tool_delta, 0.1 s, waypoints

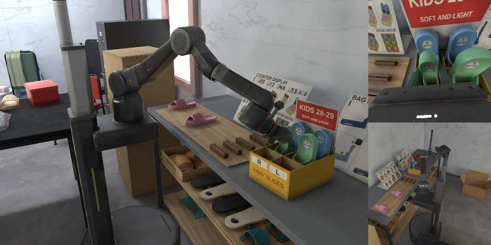R 363 483 1065, 67 59 46, 55 3 -84, 41. Base. Camera 621, -1 35 94, 100 4 0

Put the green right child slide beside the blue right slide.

R497500502500500500496 B500500500
